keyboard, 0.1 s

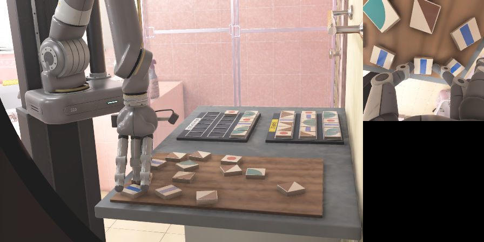R -127 440 1144, 0 100 -2, -10 -2 -100, 43, tips 0 -35 176, 30 124 158, 0 32 178, -30 121 161. Base. Camera 472, -1 26 96, 100 6 0

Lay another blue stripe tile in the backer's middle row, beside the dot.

> r8 w1 x15 thumb 0 1 0 index 0 -1 1 middle 0 -1 0 ring 0 -2 2
